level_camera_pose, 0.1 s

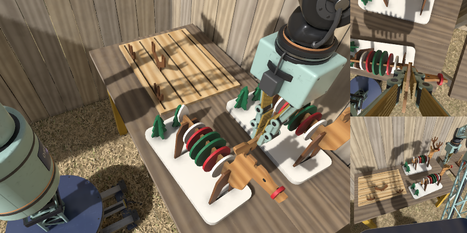R 212 479 357, 0 100 1, 55 1 -84, 7. Base. Camera 875, 1 76 65, 100 -1 0
R553620339500600501555501416007 B500500500

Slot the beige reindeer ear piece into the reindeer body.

R553622339500600501555501416000
